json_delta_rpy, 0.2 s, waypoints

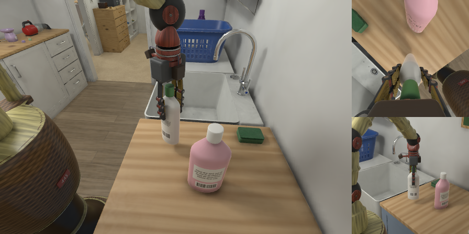R 553 167 186, 0 0 -100, -61 -79 0, 52. Camera 613 -274 522, -7 77 -64, 100 9 1

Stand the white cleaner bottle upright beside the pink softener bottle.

{"arm": {"position": {"x": 46.4, "y": -6.4, "z": 0.9}, "rotation": {"roll": -0.2, "pitch": -0.1, "yaw": 5.9}, "grip": 0.30}}
